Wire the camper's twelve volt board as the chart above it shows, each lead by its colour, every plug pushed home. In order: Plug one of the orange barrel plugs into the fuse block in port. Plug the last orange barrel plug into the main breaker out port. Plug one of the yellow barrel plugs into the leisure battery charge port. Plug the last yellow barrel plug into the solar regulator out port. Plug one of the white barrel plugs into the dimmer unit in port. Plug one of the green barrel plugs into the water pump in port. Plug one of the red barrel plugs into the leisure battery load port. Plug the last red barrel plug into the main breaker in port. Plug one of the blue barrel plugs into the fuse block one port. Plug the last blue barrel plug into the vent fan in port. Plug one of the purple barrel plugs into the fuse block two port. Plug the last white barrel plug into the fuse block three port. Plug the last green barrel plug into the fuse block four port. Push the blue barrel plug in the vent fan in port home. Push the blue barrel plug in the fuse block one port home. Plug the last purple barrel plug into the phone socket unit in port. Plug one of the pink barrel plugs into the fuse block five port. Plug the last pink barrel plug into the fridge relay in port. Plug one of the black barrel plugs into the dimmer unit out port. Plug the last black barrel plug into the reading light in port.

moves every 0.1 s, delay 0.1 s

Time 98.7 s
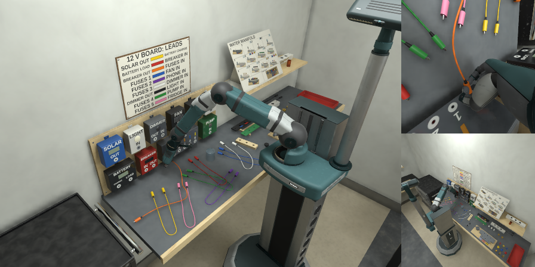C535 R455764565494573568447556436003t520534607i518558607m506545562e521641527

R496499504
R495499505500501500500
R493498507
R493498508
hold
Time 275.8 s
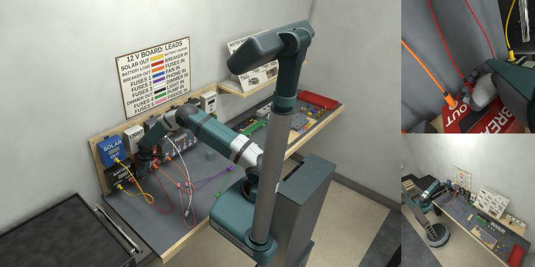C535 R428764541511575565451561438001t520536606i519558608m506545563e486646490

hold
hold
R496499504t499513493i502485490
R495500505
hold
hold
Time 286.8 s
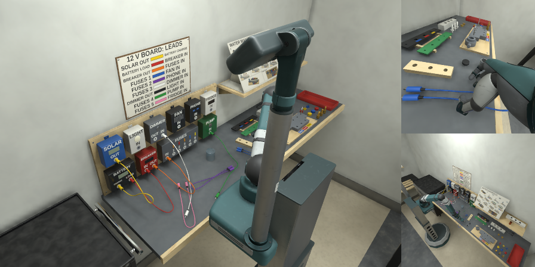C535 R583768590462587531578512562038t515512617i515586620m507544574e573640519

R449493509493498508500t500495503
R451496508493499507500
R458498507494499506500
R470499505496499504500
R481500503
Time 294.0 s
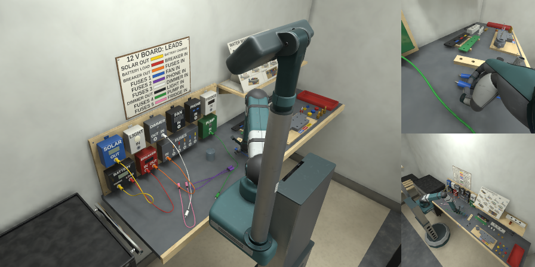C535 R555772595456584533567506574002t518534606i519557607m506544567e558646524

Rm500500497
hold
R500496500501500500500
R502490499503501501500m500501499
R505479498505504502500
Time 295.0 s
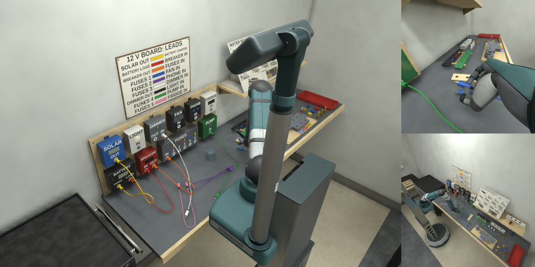C535 R560748594455570555576498565002t517534606i519557607m506545563e561628515

R510434495519508511500t502511494i502490494
R507434497521508512500t502513493i502489493
R504433499523506514500t502514492i502487492
R502434500524505516500
R500434501525503517500t503515492i497487493
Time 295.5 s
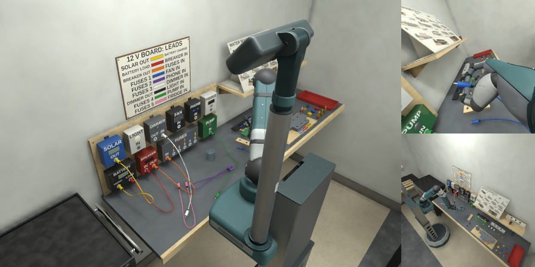C535 R564711593453534581585493552001t516534606i521556606m506545563e561614504

R499435501525501518500
R499435501525500518500
R500434502525498518500
R500434502525496518500
R500435502525495518500
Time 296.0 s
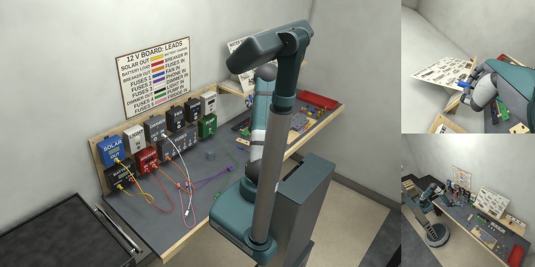C535 R564674593451481585587499550001t517534606i520557607m506545563e559608497

R500441501522494515500
R500450501516495511500
R500460501510497506500
R501467500505499503500t503514493i502488493
R501471500t503510495i501491495m500501499
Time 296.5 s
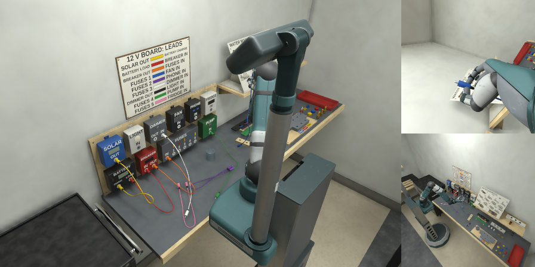C535 R564645593452448570582500557001t517534606i518557607m506545563e558603491

R500471500t502507497i501494497
R500470500
R500467500
R501460500
R501450500
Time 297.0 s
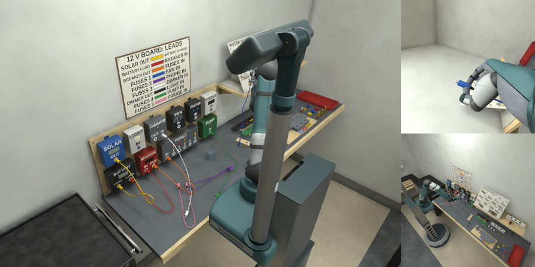C535 R564627594452447570582500557002t518534607i518557607m506546562e557596479

R500446500
R500448500t501508496i501493496
R500459500
R501472500
R501484500i501494497
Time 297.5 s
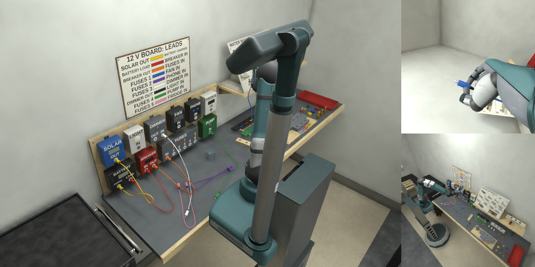C535 R564604594452448570582500557002t518534607i519557607m506546562e555591466

hold
hold
hold
R500500500
hold
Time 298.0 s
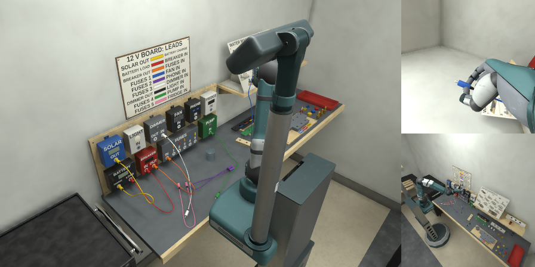C535 R564602594452448570582500557002t518534606i519557607m506546562e555591465

R500500500500500500500
hold
hold
hold
hold
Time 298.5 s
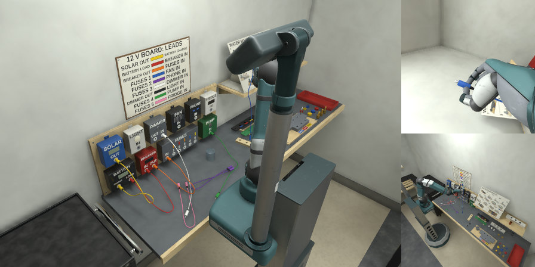C535 R564602594452448570582500557002t518534606i519557607m506546562e555591465

hold
hold
hold
hold
hold
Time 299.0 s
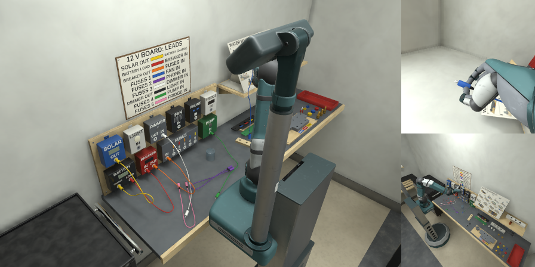C535 R564602594452448570582500557002t518534606i519557607m506546562e555591465

hold
hold
hold
hold
hold
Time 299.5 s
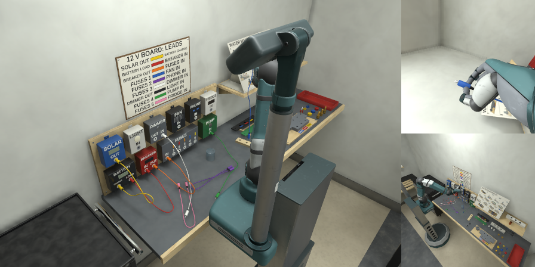C535 R564602594452448570582500557002t518534606i519557607m506546562e555591465

hold
Rt500507497i501493496
hold
hold
hold
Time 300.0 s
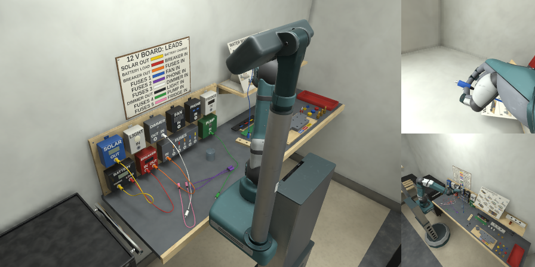C535 R564602594452448570582500557002t517534607i519557607m506546562e555591465

hold
hold
hold
hold
hold
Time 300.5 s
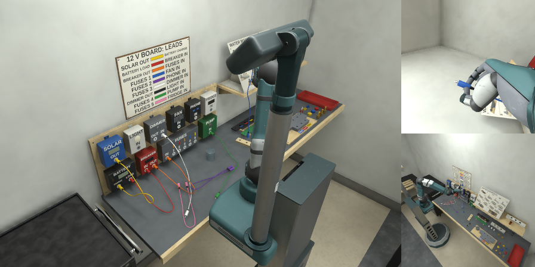C535 R564602594452448570582500557002t517534607i519557607m506546562e555591465

hold
hold
hold
hold
hold
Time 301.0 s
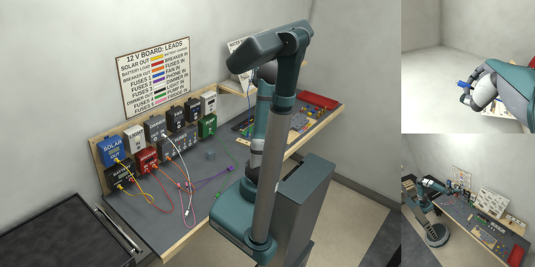C535 R564602594452448570582500557002t517534607i519557607m506546562e555591465

hold
hold
hold
hold
hold
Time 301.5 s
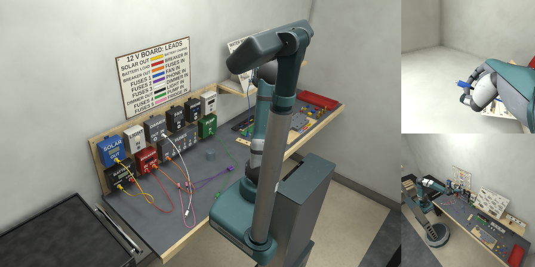C535 R564602594452448570582500557002t517534607i519557607m506546562e555591465

hold
hold
hold
R498518501
R497538501
R494551500500499500500
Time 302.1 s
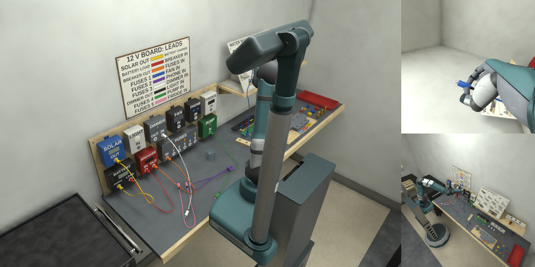C535 R564610594452448570582500557002t517534607i519557607m506546562e555592469

R490555496500498500500
R484563488499497500500t501508497
R477567481497496501500t502510496i502491495m500500501
R471557475494494502500t501511495i502490494
R466543472490492503500t502513493i503488493
